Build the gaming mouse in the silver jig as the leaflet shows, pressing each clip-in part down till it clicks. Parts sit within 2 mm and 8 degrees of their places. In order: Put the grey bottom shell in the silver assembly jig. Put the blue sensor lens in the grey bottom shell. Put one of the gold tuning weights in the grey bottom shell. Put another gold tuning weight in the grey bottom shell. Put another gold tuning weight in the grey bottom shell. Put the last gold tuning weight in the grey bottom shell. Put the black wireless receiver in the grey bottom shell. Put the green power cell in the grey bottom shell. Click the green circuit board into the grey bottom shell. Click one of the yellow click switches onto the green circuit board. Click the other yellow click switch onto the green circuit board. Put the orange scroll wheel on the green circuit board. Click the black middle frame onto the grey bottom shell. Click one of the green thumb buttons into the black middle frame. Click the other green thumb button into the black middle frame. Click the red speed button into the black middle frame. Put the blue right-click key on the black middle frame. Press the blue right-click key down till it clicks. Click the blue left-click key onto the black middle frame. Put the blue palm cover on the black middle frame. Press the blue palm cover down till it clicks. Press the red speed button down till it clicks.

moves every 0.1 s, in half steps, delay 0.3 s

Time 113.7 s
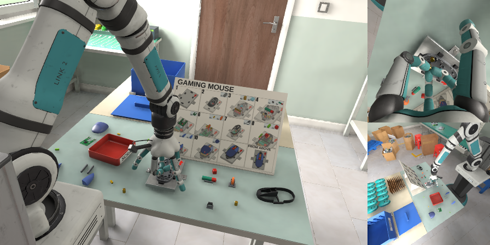C530 R492655434500600500549500587005t500491632i591470644m507509632r494509632l405469643e459509385

R500502498500502500500
R498508498
R498512498
R500510498
R500506498
R500506498
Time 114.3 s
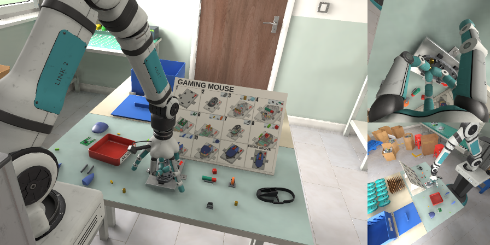C530 R491657434500600500550500587005t500491632i591470644m507509632r494509632l405469643e460510386

R500506498
R500504500
hold
hold
R500502498
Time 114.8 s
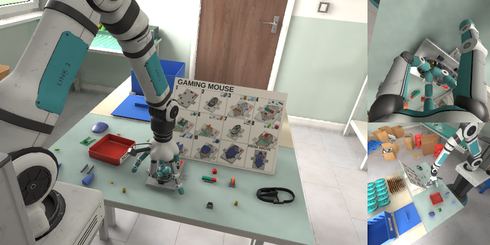C530 R491659434500600500550500587005t500491632i591470644m506509632r494509632l405469643e461511387

R500500498
R500500500i499500500r508492492
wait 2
Ri499501500
R498500498
R498500496
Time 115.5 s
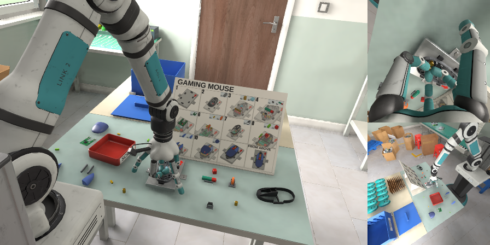C530 R491659434500600500550500587005t500491632i590470645m506509632r494509632l405469643e461511387

R500500496
R502500496
R504500496
R504500498
R502500500
R500500502
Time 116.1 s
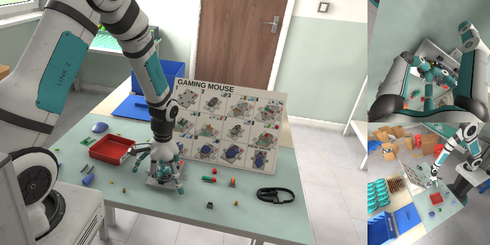C530 R491659434500600500550500587005t500491632i589471645m507509632r494509632l405469643e461511387

R498500502
R498498502
R496498502
hold
R496500498
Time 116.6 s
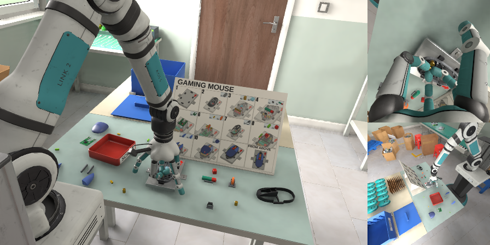C530 R492659434500600500550500587005t500491632i589471645m506509632r494509632l405469643e461511387

hold
R498500498
R500500498
hold
hold
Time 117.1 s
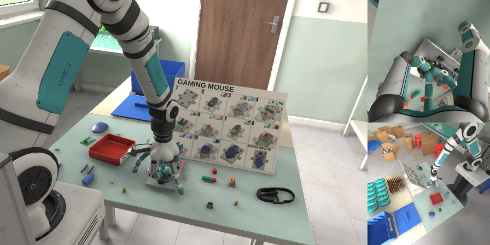C530 R491659434500600500550500587005t500491632i589471645m506509632r494509632l405469643e461511387

hold
Rt500506495m496495495r504496496l498499499
Rt500500499m500499500r500499500l499500500
Rt500499500m500501500r500501500
Rt500499500m501501500r499501500
Rt500499500
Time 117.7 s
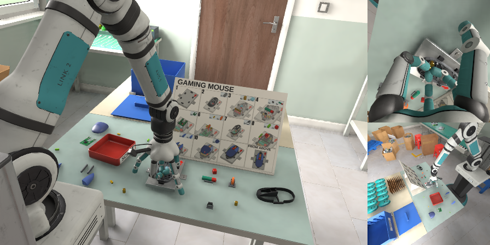C530 R492659434500600500550500587005t500491632i589471645m506509632r494509632l405469643e461511387

Rt500498500i502499499m501501500r499501500l498499499
Rt500494500i504499498m502503500r497504500l496498497
Rt500495500i508497496r498503500l493498495
Rt500497500i512496493l492497494
Ri513496492m501501500l490497493
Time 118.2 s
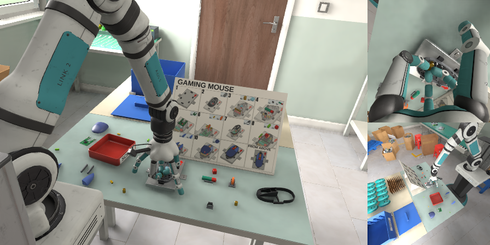C530 R491659434500600500550500587009t500488633i590471644m508511633r492510633l405469643e461511387

R500490498i512496492l489497492
R500476498i510497493l491497492
R500466498i508497494
R500464498
R500472498l498499498
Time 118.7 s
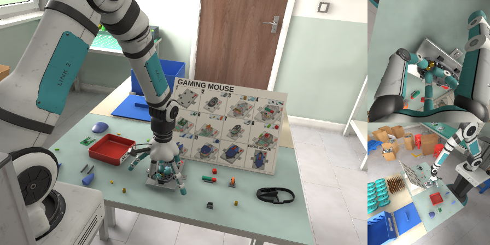C530 R491658434500600500550500587016t500484633i606466635m509513633r490513632l392465634e460510386

R500486498i502499498l495499495
hold
hold
hold
hold
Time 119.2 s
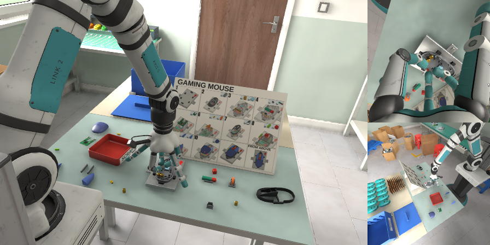C530 R491651434500600500550500587016t500484633i611464631m509513633r490513632l392465634e458508382

R479490486500496500500t500497500m502502500r498503500
R453482474500490500500
R426484459502478500500r499502500
R405494446500468500500
R403506447500464500500
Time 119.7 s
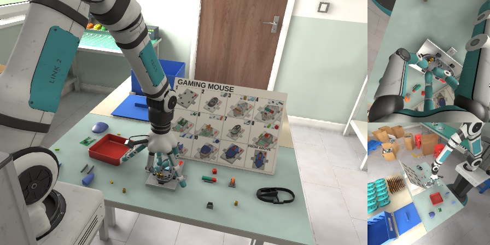C530 R486650431500600500547500589020t500482633i613463629m510514633r489515632l392465633e454505380

R415518453500468502500
R445530469500480502500
R474536484500490502500
R491524493
hold
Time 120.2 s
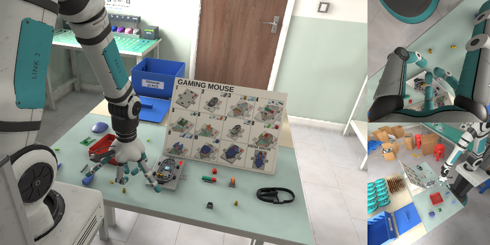C530 R464653419501600501520499598022t500481633i613463629m511515633r489515632l392465633e445501374

R502498498500500500500
hold
hold
R500498500
hold
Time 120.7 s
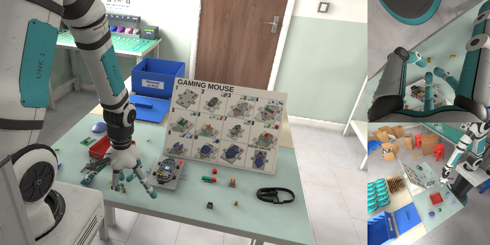C530 R463656419500600500519500598022t500481633i613463629m511515633r489515632l392465633e446502377

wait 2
R502520500
R502538502
R502538502
R500528498
R500514496
hold
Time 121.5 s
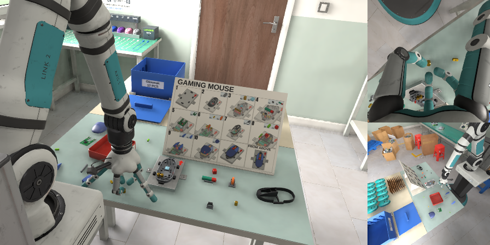C530 R463662419500600500519500598022t500481633i613463629m511515633r489515632l392465633e448505383

hold
Rt500502500m499499500r501499500
Rt500505500m497496500r503496500
Rt500505500
Rt500505500m497496500r503496500
Rt500505500m497496500r503496500
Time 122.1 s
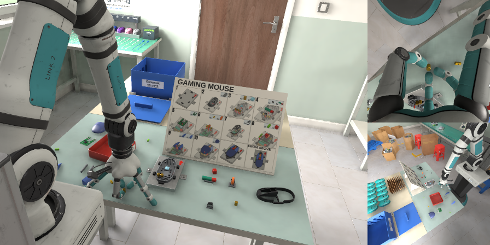C530 R463664419500600500519500598019t500483633i613463629m510514633r490514633l392465633e449507385

Rt500505500m497496500r503496500
Rt500505500m497496500r503496500
Rt500502498m498498498r501498498
Rt500507493i498501502m496494494r504495494l498499498
Rt500511489i495502505m493491490r507491490l501500501
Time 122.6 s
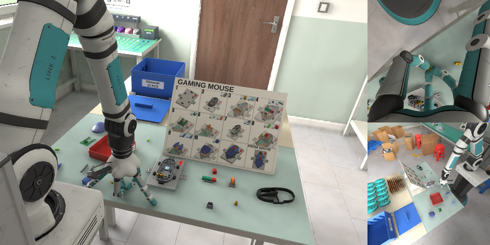C530 R463664419500600500519500598006t500489634i613463629m507509634r493509634l392465633e449506385

Rt500513489i493503506m492490490r508490490l504501503
Ri493502506l505502504
Ri494502505l505502504
Ri494502505l506502504
hold
hold
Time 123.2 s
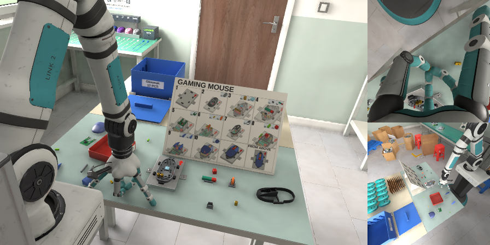C530 R463664419500600500519500598005t500491632i606466635m506509632r494509632l396466637e449507385

R500492500i498501501l504501503
R500486500l505501503
R500484498
R502482498i496501502l500500499
R506466499500504500500i495501503l501500500
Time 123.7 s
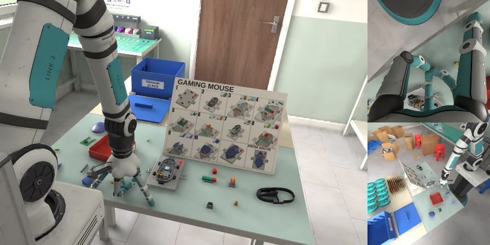C530 R463663419500600500519500598005t500491632i600468640m506509632r494509632l402468641e448506384

R516448505500508500500i494501503l502501501
R548448518500516500500i495501502l505502502
R579462531500524500500
R596480539500528500500i496502502l503501501
R596496541500528500500l502501501
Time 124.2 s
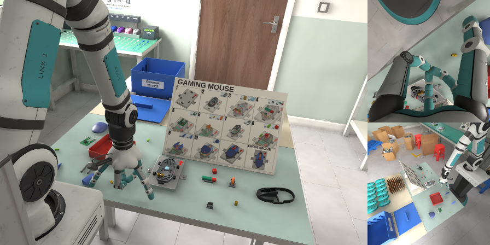C530 R466654420500600501523499597005t500491632i594469643m506509632r494509632l406469643e447502375

R586506536500524500500
R571512530500518498500
R548520518500512498500
R525526508
R508516503
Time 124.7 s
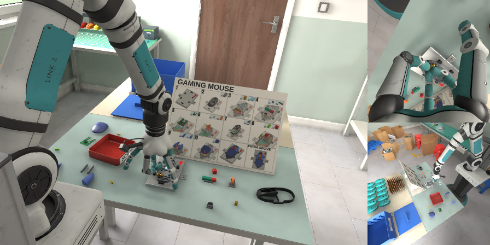C530 R490652431500600500546500589005t500491632i589471645m506509632r494509632l411471645e458507382

R502504500
hold
hold
hold
hold
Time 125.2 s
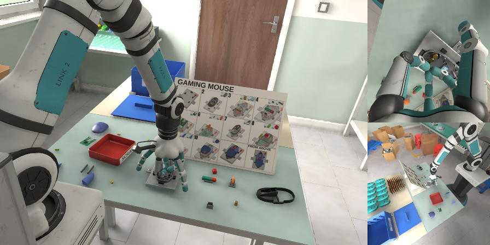C530 R495656433500600500549500587005t500491632i589471645m506509632r494509632l411471645e461510385

hold
R498502498500502500500
R498508498
R498510498
R500510498
R500508498
R500506498
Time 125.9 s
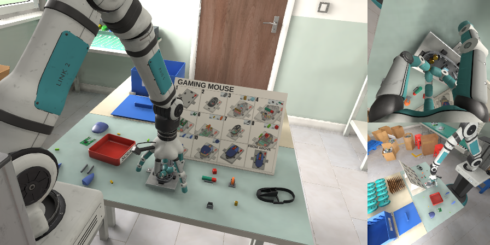C530 R495657433500600500550500587005t500491632i589471645m506509632r494509632l411471645e462511386

R500504498
R500504498
hold
hold
hold
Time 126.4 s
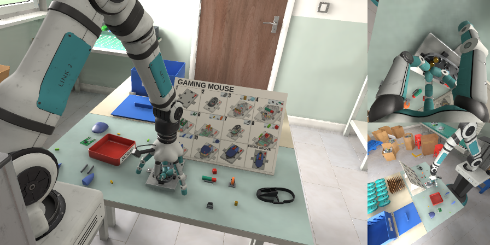C530 R495660433500600500550500587005t500491632i589471645m506509632r494509632l411471645e462512387

Rt500506496m496495495r504495496
Rt500501500m500499500r500499500
Rt500499500m500501500r500501500
Rm500501500r499501500
Rt500499499m500501499
Rt500499499m501501499r499501499
Rt500496499m503503499r498503499
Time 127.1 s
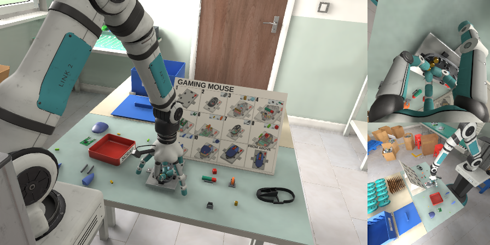C530 R495660433500600500550500587007t500489633i589471645m507510633r493510633l411471645e462512387

Rt500496499r498504499
Rt500497500i507498497r499502500l493498497
Ri513496492m500501501r499501501l485495491
R500490498t500499501i516495490l484495491
R500474498i515495489l487496491
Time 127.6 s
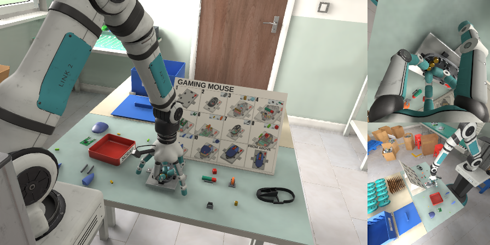C530 R495660433500600500550500587015t500485631i589471645m510513632r491513631l411471645e462512387

R500464498l490497492
R500464498i507497494l496498496
R500472500l497498497
Ri503499497
Rl497499497
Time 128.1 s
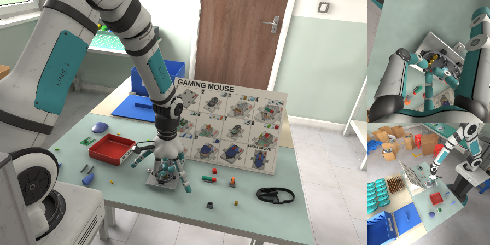C530 R495654433500600500550499587017t500484632i609465633m509513633r490513632l394466635e460509383

hold
hold
Rl496499496
hold
hold
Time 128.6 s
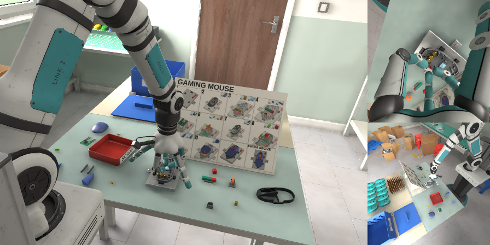C530 R495652433500600500550500587017t500484632i612464629m509513633r490513632l395466636e459508382

R523490488500506500500t500497500m502502500r499502500
R550482477500514500500
R581486464500532500500
R604494456500550500500r499501500
R618498451500564500500
R620498451500570500500
R618498449500572498500
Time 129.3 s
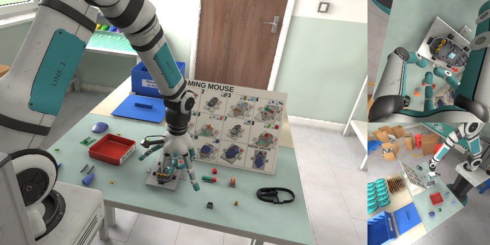C530 R508649428500600500565500576021t500481632i612464629m511515633r489515632l395466636e466509379

R616500451500570498500
R606506454500560498500
R591516460498546498500
R560528474500528498500
R529534487500514498500
